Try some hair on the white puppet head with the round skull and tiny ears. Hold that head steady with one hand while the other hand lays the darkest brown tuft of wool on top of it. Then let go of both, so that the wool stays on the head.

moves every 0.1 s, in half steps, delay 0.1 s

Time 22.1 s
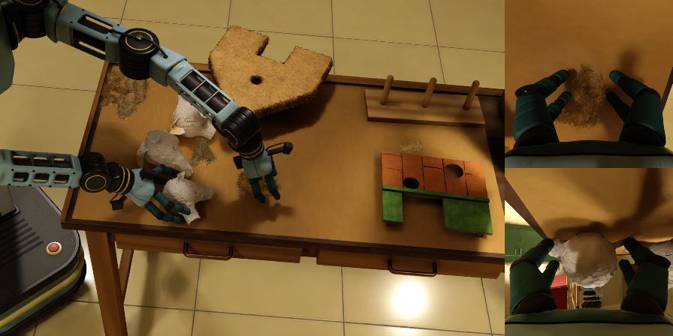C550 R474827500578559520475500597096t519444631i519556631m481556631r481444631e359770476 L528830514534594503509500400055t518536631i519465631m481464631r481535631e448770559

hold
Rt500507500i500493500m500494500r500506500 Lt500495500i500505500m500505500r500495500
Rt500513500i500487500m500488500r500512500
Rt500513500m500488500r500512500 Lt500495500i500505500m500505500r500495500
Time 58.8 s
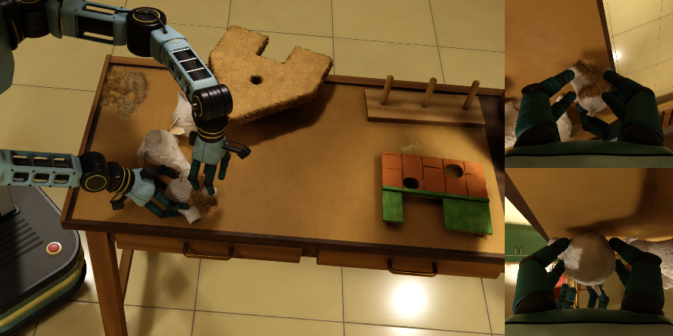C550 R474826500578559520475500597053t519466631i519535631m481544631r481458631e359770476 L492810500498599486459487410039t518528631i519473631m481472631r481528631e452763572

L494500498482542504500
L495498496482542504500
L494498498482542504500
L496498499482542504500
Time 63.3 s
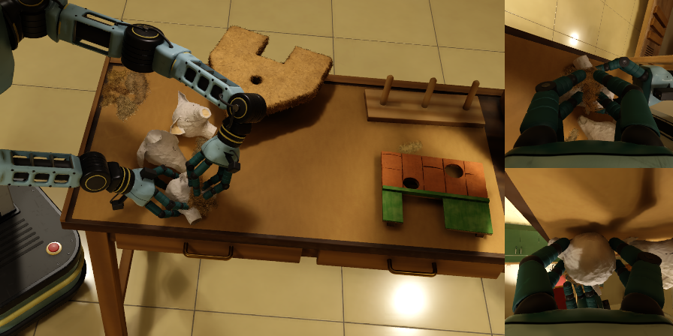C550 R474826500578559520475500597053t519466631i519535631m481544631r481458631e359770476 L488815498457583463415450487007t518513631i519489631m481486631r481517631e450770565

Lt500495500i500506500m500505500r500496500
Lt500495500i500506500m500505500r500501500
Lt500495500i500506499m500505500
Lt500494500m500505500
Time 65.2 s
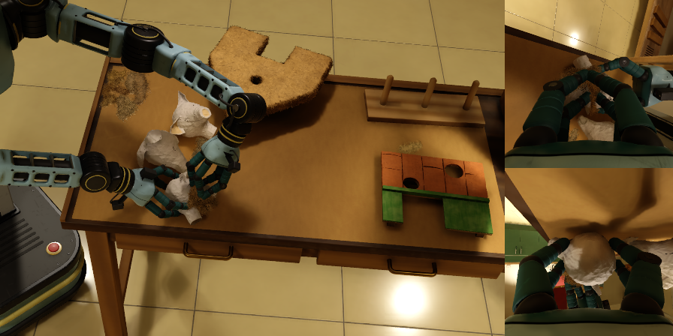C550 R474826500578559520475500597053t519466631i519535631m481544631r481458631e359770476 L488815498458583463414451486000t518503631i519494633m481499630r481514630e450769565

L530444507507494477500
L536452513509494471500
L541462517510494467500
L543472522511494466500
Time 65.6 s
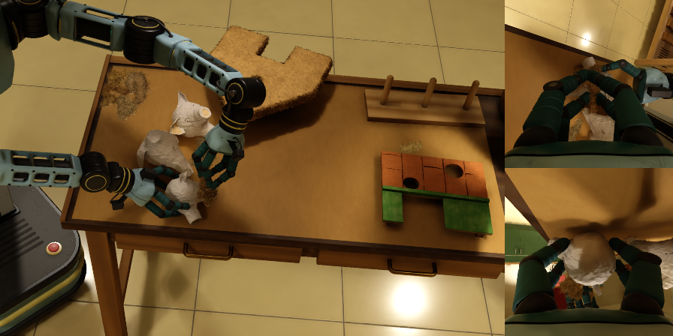C550 R474826500578559520475500597053t519466631i519535631m481544631r481458631e359770476 L494806499471589466409463482000t518503631i519494633m481499630r481514630e451764567

L542480524510494467500
L535484521508496473500
L524490515505498481500
L512492509
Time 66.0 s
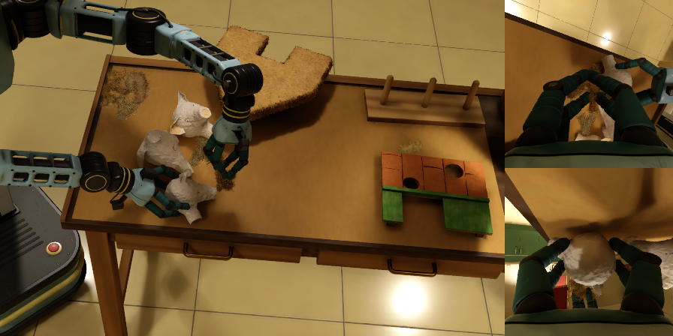C550 R474826500578559520475500597053t519466631i519535631m481544631r481458631e359770476 L501803502487594470405480477000t518503631i519494633m481499630r481514630e452761571

L503496503502500494500
hold
hold
hold
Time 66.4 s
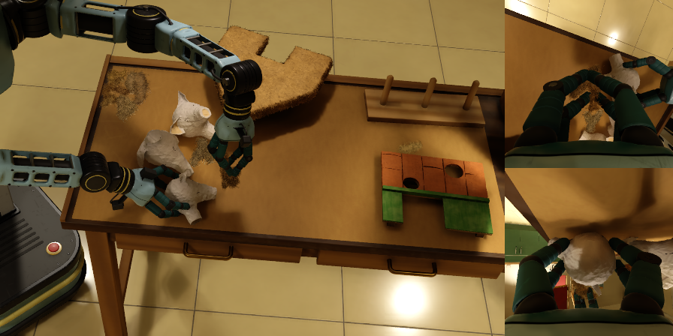C550 R474826500578559520475500597053t519466631i519535631m481544631r481458631e359770476 L504802504494596472404487477000t518503631i519494633m481499630r481514630e452761572

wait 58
L514506514500504494500
L532516529502510488500
L552526545503516480500
L561532553503520474500
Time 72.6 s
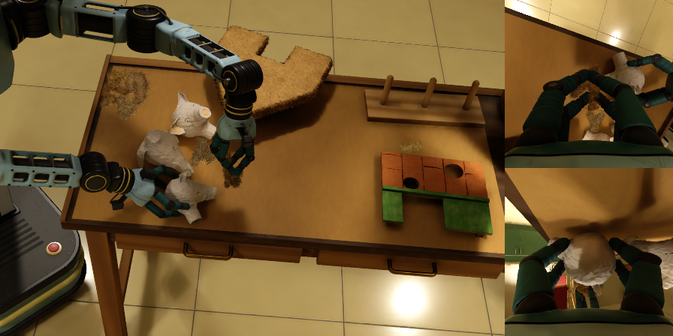C550 R474826500578559520475500597053t519466631i519535631m481544631r481458631e359770476 L506803506496596472403490479000t518503631i519494633m481499630r481514630e452761572

L561536555504522472500
L549540551504520472500
L523544541503514475500
L493548530502508477500
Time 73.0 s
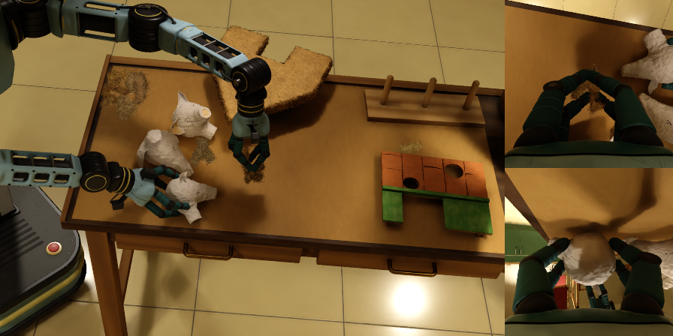C550 R474826500578559520475500597053t519466631i519535631m481544631r481458631e359770476 L517809514507596474401505491000t518503631i519494633m481499630r481514630e452763576

L471550519501504481500e498518578
L459550512501502485500
L461544507499502491500
L468540505499502497500
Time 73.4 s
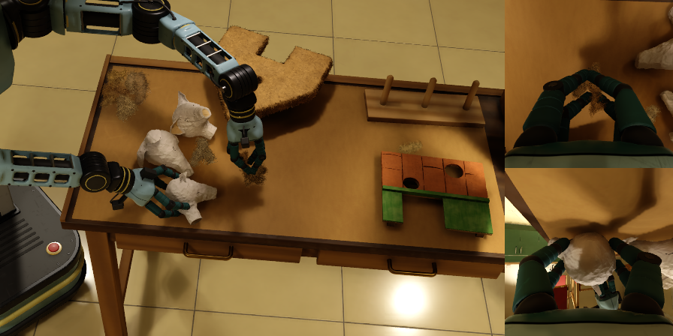C550 R474826500578559520475500597053t519466631i519535631m481544631r481458631e359770476 L515818519518595475402517494000t518503631i519494633m481500630r481514630e453766589

L477536504499502502500
L484536503500502504500
L486534503
L487530501500500504500
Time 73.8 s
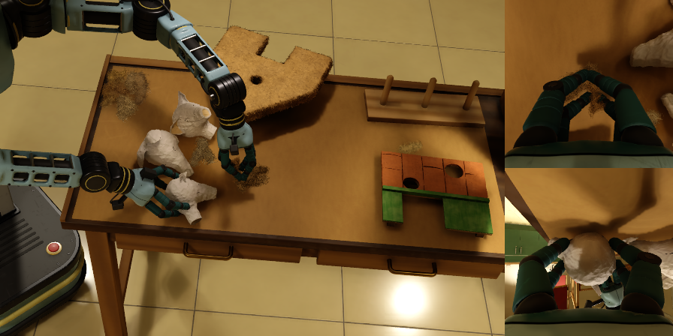C550 R474826500578559520475500597053t519466631i519535631m481544631r481458631e359770476 L511825519519595475402518495000t518503631i519494633m481500630r481514630e452768593

L489520502
L493508502499500502500
hold
hold
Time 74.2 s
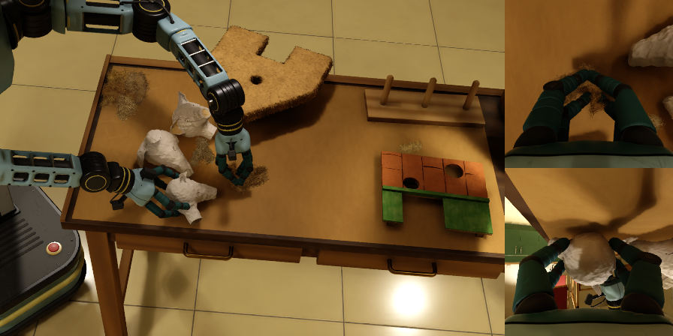C550 R474826500578559520475500597053t519466631i519535631m481544631r481458631e359770476 L509829520517595475401516495000t518503631i519494633m481500630r481514630e452770593

L498498499
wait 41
Lt500477485i500539470m500529477r500466478
Lt500497495i500517488m500508493r500484492
Lt500522500i500484498m500477501r500511500
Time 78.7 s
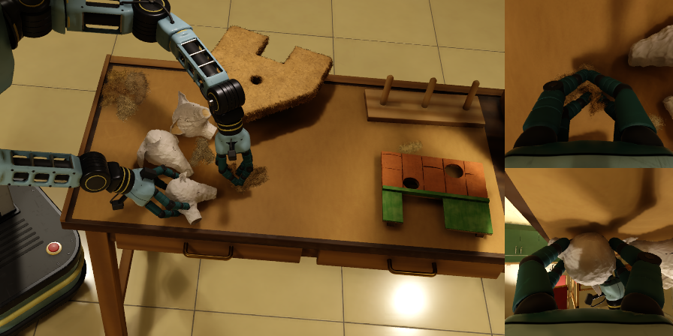C550 R474826500578559520475500597053t519466631i519535631m481544631r481458631e359770476 L509829520517595475401516495000t518503631i519494633m481500630r481514630e452770593

Lt500528501i500471499m500465502r500523501
Li500468500m500462501r500528501
Lt500517500m500476500r500518501
Lm500490499
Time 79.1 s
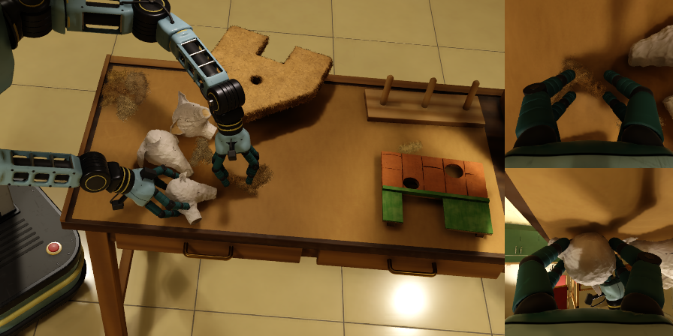C550 R474826500578559520475500597053t519466631i519535631m481544631r481458631e359770476 L509829520517595475401516495044t518530632i519470632m481467631r481534631e452770593

Li500496500m500499500r500501500
hold
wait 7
L497490501500496500500
L497470501498488499500
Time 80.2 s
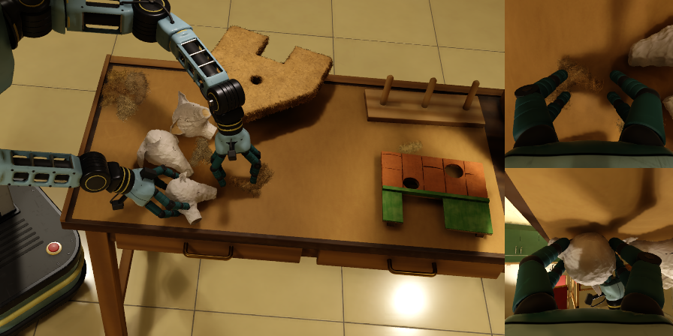C550 R474826500578559520475500597053t519466631i519535631m481544631r481458631e359770476 L509829520517595475401516495057t518537631i519463631m481463631r481537631e452770593

L497450501497478501500
L500440500497466501500
L502446501497456503500
L506464500495444502500
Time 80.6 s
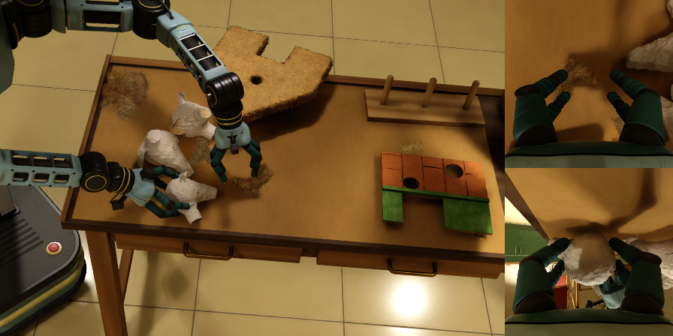C550 R474826500578559520475500597053t519466631i519535631m481544631r481458631e359770476 L509823520519595475402515484057t518537631i519463631m481463631r481537631e452768594

L510478502495436502500
L514488503494430504500
L516490504494428504500
L516490504494426504500
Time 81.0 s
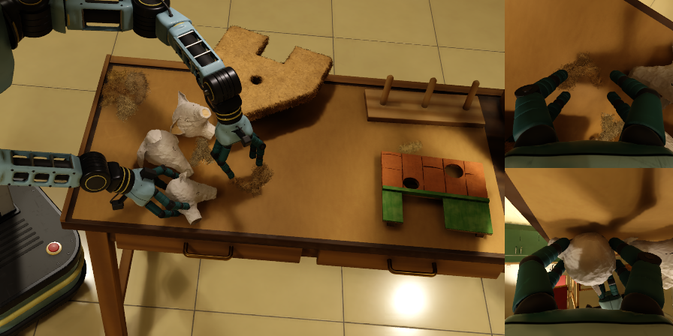C550 R474826500578559520475500597053t519466631i519535631m481544631r481458631e359770476 L511818520525595481414513451057t518537631i519463631m481463631r481537631e452767593

L514490503495426502500
L514490503495426502500
L514492503495426502500
L516492504493426502500
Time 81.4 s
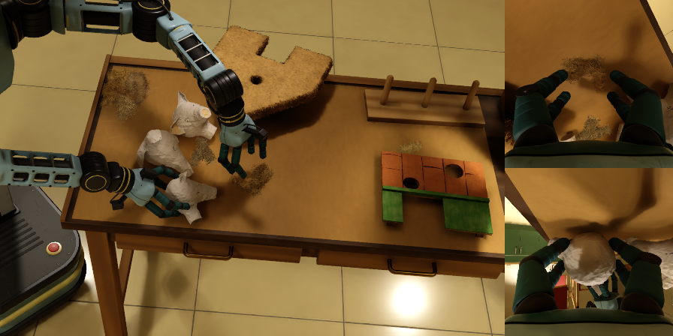C550 R474826500578559520475500597053t519466631i519535631m481544631r481458631e359770476 L515817521529595490443508418057t518537631i519463631m481463631r481537631e453766588

L516492504493426502500
L516490504493426502500
L516490504495426502500
L516490504495426502500
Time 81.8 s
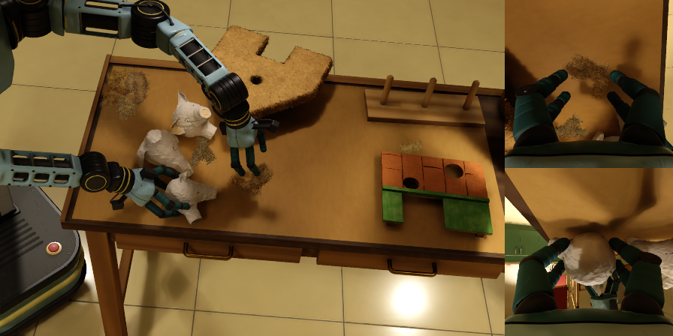C550 R474826500578559520475500597053t519466631i519535631m481544631r481458631e359770476 L518816522529596499484504401057t518537631i519463631m481463631r481537631e453766582

L516492504495430502500
L514492503495436502500
L509492504495448502500
Rt500502499 L506494502497462501500
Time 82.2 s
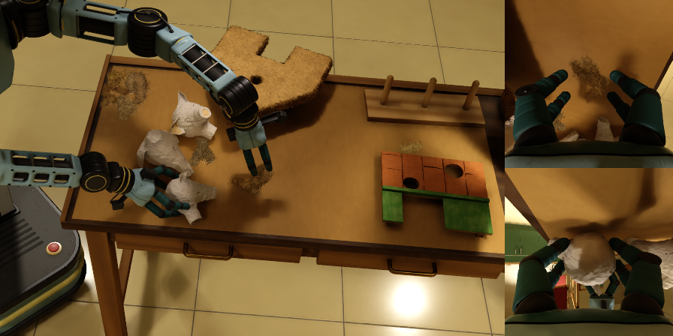C550 R474826500578559520475500597053t519466631i519535631m481544631r481458631e359770476 L521814523526596508526501403057t518537631i519463631m481463631r481537631e452765572

L501496503500476500500
hold
Rt499504500i500495499m500492500r500508500 L497496501501494498500
Ri500494499m500491500r500509500
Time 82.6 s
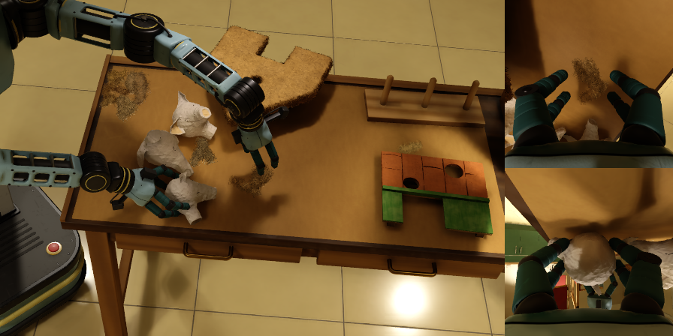C550 R474826500578559520475500597053t519466631i519535631m481544631r481458631e359770476 L522814523523597511544500410057t518537631i519463631m481463631r481537631e451764567

hold
hold
Ri500496500m500492500r500508500 L497504503498494499500t500507500i500493500m500493500r500507500
Rt500503500m500493500r500507500 L498510506498486499500
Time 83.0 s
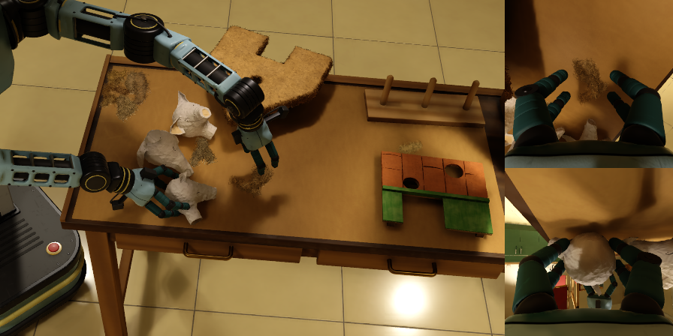C550 R474827500578559520475500597052t518467631i519535631m481544631r481459631e359770476 L522814523523597512545500410058t518537631i519463631m481463631r481537631e451764566

Ri500497500m500494500 L499516508498478499500
Rt500502500r500506500 L498522510499470497500
L498526512497464497500
L499528515497460497500
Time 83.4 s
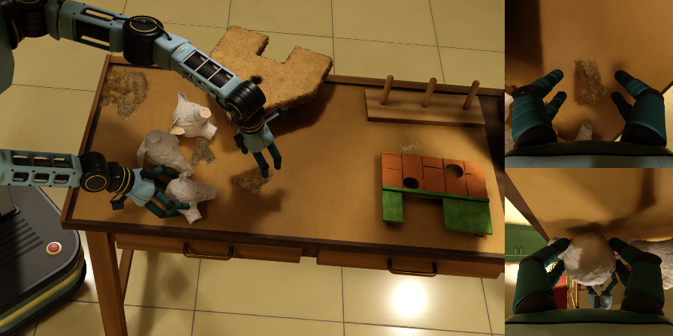C550 R474826500578559520475500597053t519466631i519535631m481544631r481458631e359770476 L522817524522597514556499417070t518543631i519457631m481457631r481544631e450765565

L500528513497460497500
L498528512497460497500
L498526512497464497500
L496524509499470497500
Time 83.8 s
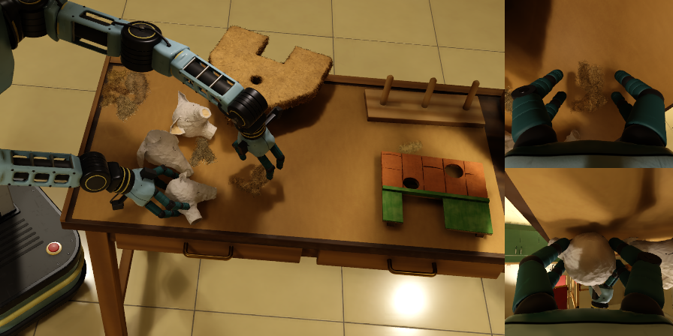C550 R474826500578559520475500597053t519466631i519535631m481544631r481458631e359770476 L523822526520597517575496433071t518543631i519457631m481456631r481544631e449766562

L497526507499480497500
L496528505500488500500
L496532505
L495530502e486510475
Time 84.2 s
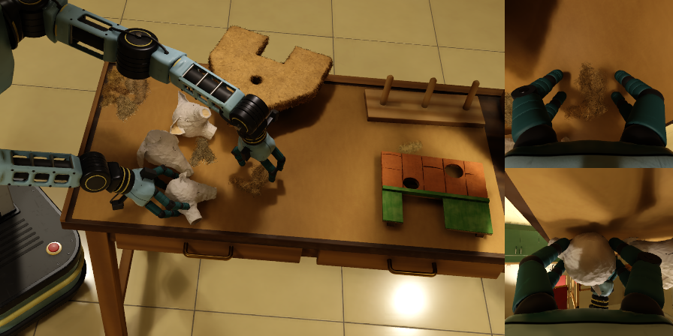C550 R474826500578559520475500597053t519466631i519535631m481544631r481458631e359770476 L523827527518597518582495443071t518543631i519456631m481456631r481544631e448768558

L493520502501500498500e498512495
hold
hold
hold
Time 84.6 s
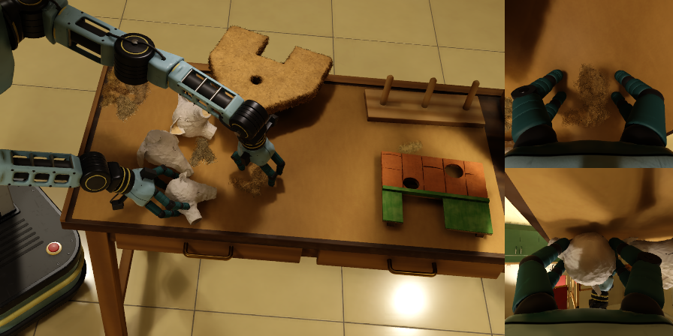C550 R474826500578559520475500597053t519466631i519535631m481544631r481458631e359770476 L523831527518596519582495443071t518543631i519456631m481456631r481544631e446770555

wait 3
Lm500499500
hold
hold
L493500502t500495500i500505500m500505500r500496500
hold
Lm500505500r500496500
Lt500495500i500505500m500505500r500496500
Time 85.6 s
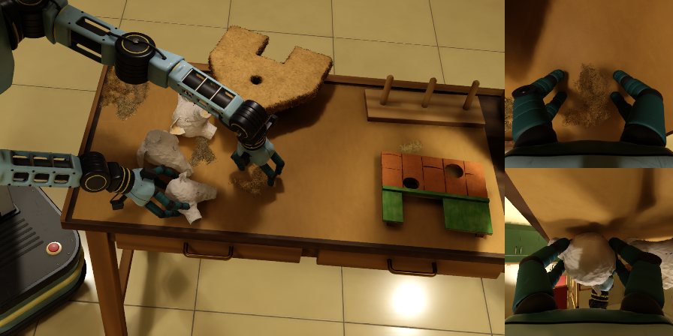C550 R474826500578559520475500597053t519466631i519535631m481544631r481458631e359770476 L523831527518596519582495443065t518540631i519459631m481458631r481542631e447770556

Rm499494500r499507500 Lt500495500i500505500m500505500r500495500
Rr499507500 Lt500495500i500505500m500506500
Rm499494500r499507500 Lt500495500i500505500r500495500
Rm499494500r499507500 Lt500495500i500505500m500505501r500495500
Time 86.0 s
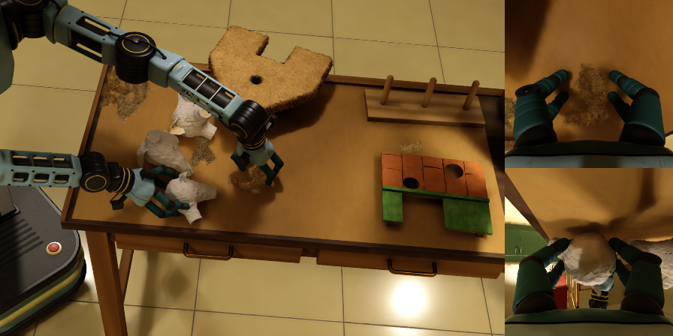C550 R474826500578559520475500597053t519466631i519535631m481544631r481458631e359770476 L523831527518596519582496443054t518535631i519464631m481461631r481537631e447770556

Lt500495500i500505500m500505501r500495500
Lt500495500i500505500m500500501r500495500
Lt500495500i500505500r500495500
Lt500495500i500506500r500495500
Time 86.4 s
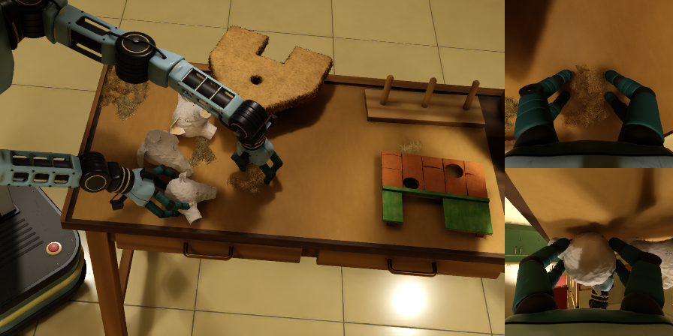C550 R474826500578559520475500597053t519466631i519535631m481544631r481458631e359770476 L523831527518596519582496443043t518529631i519470631m481463631r481532631e447770556

Lt500494500i500506500r500495500
Lt500494500i500506500r500494500
Lt500494500i500506500r500494500
Lt500494500i500506500r500494500
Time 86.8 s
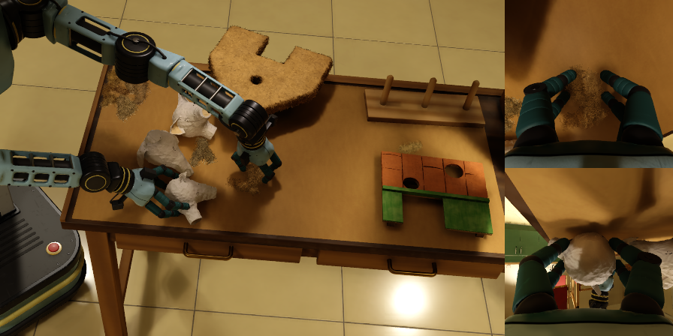C550 R474826500578559520475500597053t519466631i519535631m481544631r481458631e359770476 L523831527518597519582496443030t518522631i519476631m481462631r481527631e447770556

Lt500494500i500506500r500494500
Lt500494500i500506500r500494500
Lt500494500i500506500r500494500
Lt500494500i500506500r500494500
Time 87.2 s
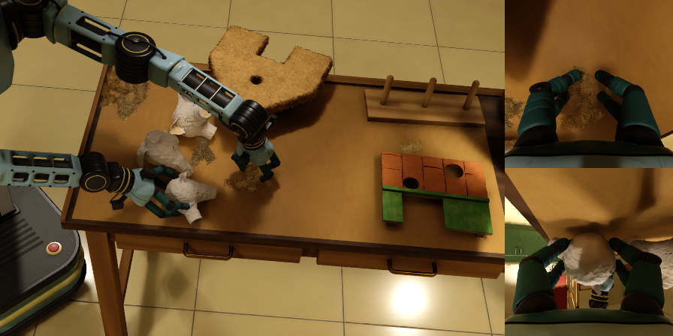C550 R474826500578559520475500597053t519466631i519535631m481544631r481458631e359770476 L523831527518597519582496443016t518515631i519483631m481462631r481520631e447770556

Lt500494500i500506500r500494500
Lt500494500i500506500r500494500
Lt500494500i500506500r500494500
Lt500494500i500506500r500494500
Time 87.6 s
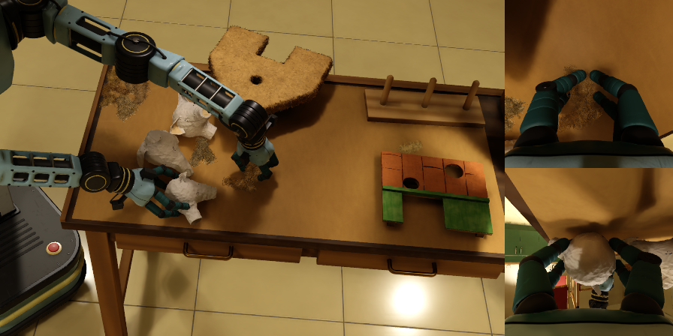C550 R474826500578559520475500597053t519466631i519535631m481544631r481458631e359770476 L523831527518597519582496443002t518508631i519489631m481462631r481513631e447770556

Lt500494500i500506500r500494500
Li500507499r500494499
Li500509499r500494500
Lr500494500
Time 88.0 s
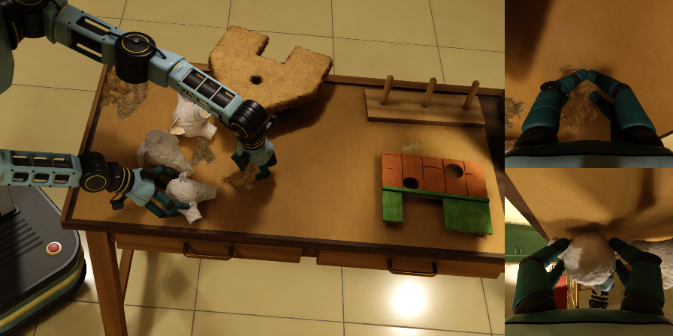C550 R474826500578559520475500597053t519466631i519535631m481544631r481458631e359770476 L523831527518597519582496443000t518504633i519491633m481462631r481507631e447770556

Lt500495497i500507497m500501499r500498499
Lt500489494i500516491m500512498r500491494
Lt500481488i500529482m500527494r500479486
Ri499496500m499494500r499507500 Lt500473482i500539471m500540487r500470477
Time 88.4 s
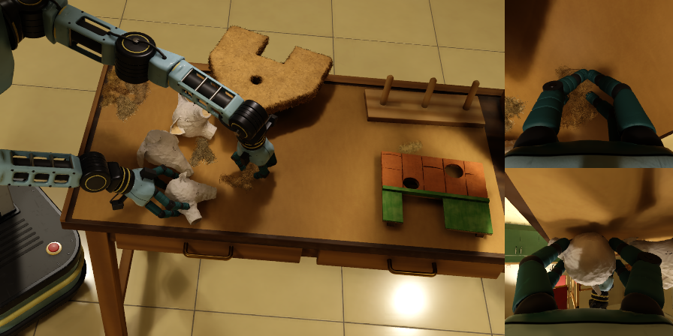C550 R474826500578559520475500597053t519466631i519535631m481544631r481458631e359770476 L523831527518597519582496443000t518504633i519492633m481463631r481501630e447770556

Ri499496500m499494500r499507500 L495500502t501472480i500542466m500536485r500473477
Ri499496500m499494500r499507500 Lm500531486r500479482
Ri499497500m499494500r499506500 Lr500480483
Ri499497500m499494500r499506500 Lt500473481
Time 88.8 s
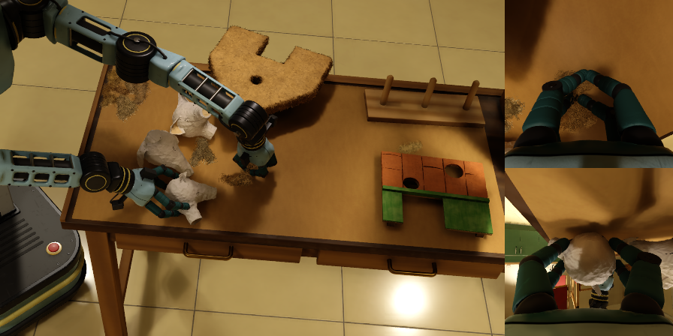C550 R474826500578559520475500597053t519466631i519535631m481544631r481458631e359770476 L523831527519596519582495443000t519502631i519493633m481476629r481490623e447770557

Ri499497500m499494500r499506500 L495498502t500476483i500540469m500529487r500483485
Ri499496500m499494500r499506500 L495494502t500494494i500520486m500516495r500502499
Ri499496499m499494500r499507500 L495492502t500519500i500488497m500497500r500531507
Ri499496499m499494500r499507500 L490492503500498500500t500530501i500470499m500487502r500540508
Ri499497500m499494500r499507500 L488496504499494502500m500484502r500544504
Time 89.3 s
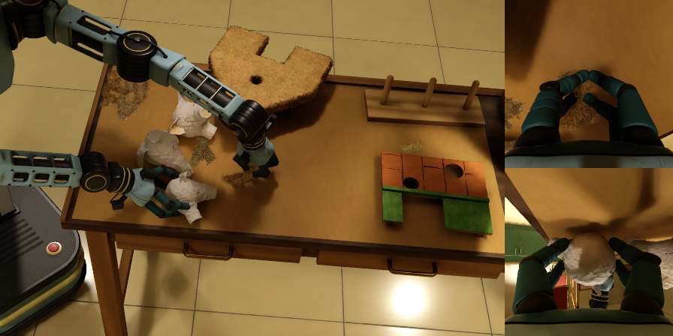C550 R474826500578559520475500597052t519466631i519535631m481544631r481458631e359770476 L523831528519596519582495443003t519511630i519491630m481476629r481505628e447770557

Ri499497500m499494500r499506500 L482498508501490503500t500520500r500530501
Ri499497500m499494500r499506500 L479498509501488503500i500490499m500495500r500514499
Ri499496500m499493500r499507500 L477498511503486503500r500502500
Ri499496500m499493500r499507500 L479500511503486503500
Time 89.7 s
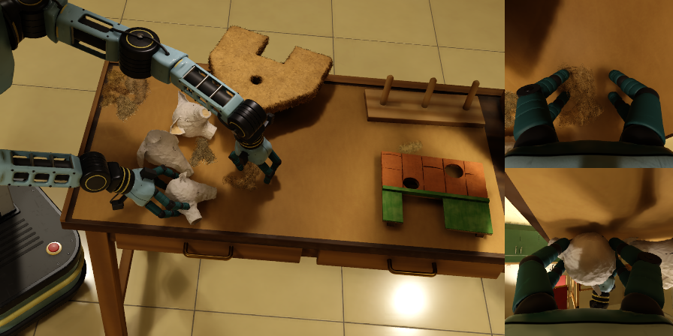C550 R474826500578559520475500597053t519466631i519535631m481544631r481458631e359770476 L521830528516597520585497448055t519536631i519464631m481463631r481539631e448770560

Ri499496500m499493500r499507500 L480500508501488503500i500499500
Ri499497500m499494500r499507500 L485500505501492503500
Ri499497500m499494500r499506500
Ri499497500m499494500r499506500
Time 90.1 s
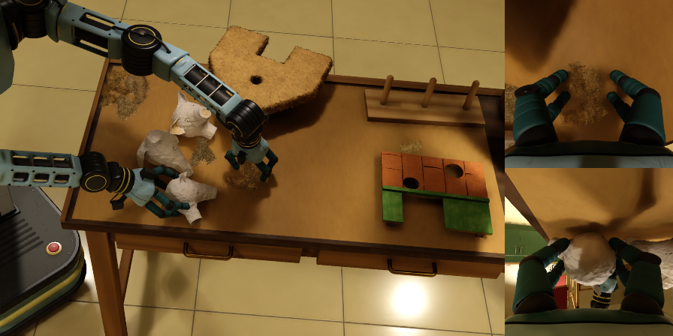C550 R474826500578559520475500597053t519466631i519535632m481544631r481458631e359770476 L519831530513597522589498454058t519537631i519463631m481463631r481537631e449770563

Ri499497499m499494500r499506500 L493498502500498500500
Ri499496499m499494500r499506500 L495498502
Ri499496500m499494500r499506500
Ri499497500m499494500r499507500 L495498502500496500500
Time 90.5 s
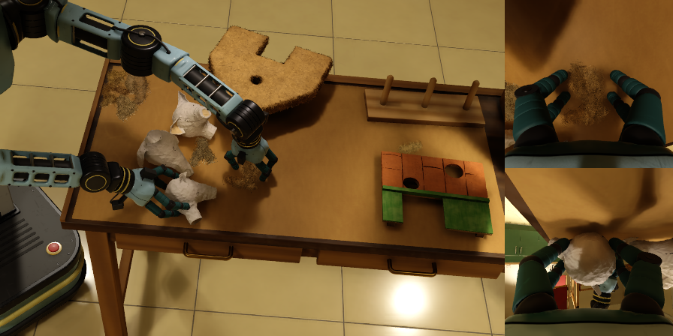C550 R474826500578559520475500597052t519466631i519535631m481544631r481458631e359770476 L518831530513597523589499455058t519537631i519463631m481463631r481537631e449770562

Ri499497500m499494500r499507500 L492496504498486499500
Ri499497500m499494500r499506500 L491496507497474501500
Ri499496500m499494500r499506500 L490498509496468500500
Ri499496500m499494500r499506500 L488500508497470501500
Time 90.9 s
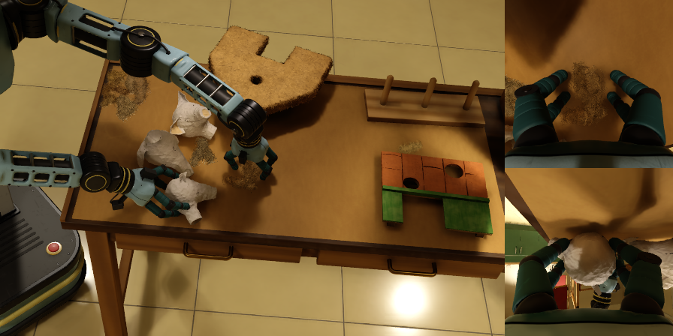C550 R474826500578559520475500597053t519466631i519535631m481544631r481458631e359770476 L518831530511597523592499461058t519537631i519463631m481463631r481537631e449770561

Ri499496500m499494500r499507500
Ri499497500m499494500r499506500
Ri499497500m499494500r499506500 L495498502501498498500
Ri499497499m499494500r499506500
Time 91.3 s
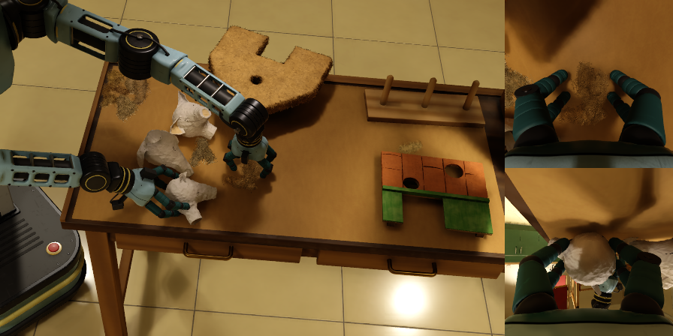C550 R474826500578559520475500597053t519466631i519535632m481544631r481458631e359770476 L517831531507597523596499473058t519537631i519463631m481463631r481537631e448770559

Ri499497499m499494500r499506500
Ri499497499m499494500r499506500 L495498502500500500500
Ri499496500m499494500r499507500
Ri499496500m499493500r499507500
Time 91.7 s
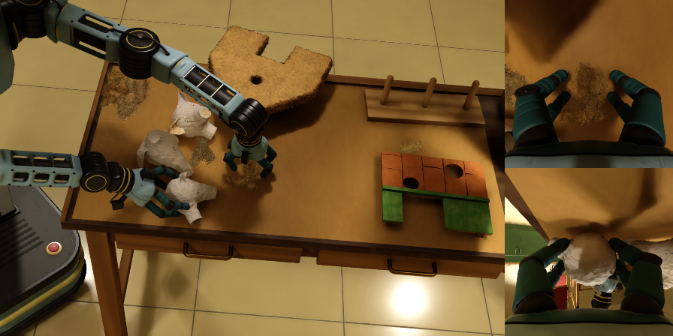C550 R474826500578559520475500597053t519466631i519535631m481544631r481458631e359770476 L517831531508597523596498474058t519537631i519463631m481463631r481537631e448770560

Ri499496500m499493500r499507500
Ri499496500m499493500r499507500 L495496502t500495500i500505500m500505500r500495500
Ri499497500m499494500r499507500
Ri499497500m499494500r499506500 Lt500495500i500505500m500505500r500495500
Ri499497500m499494500r499506500 Lt500495500i500505500m500505500r500495500
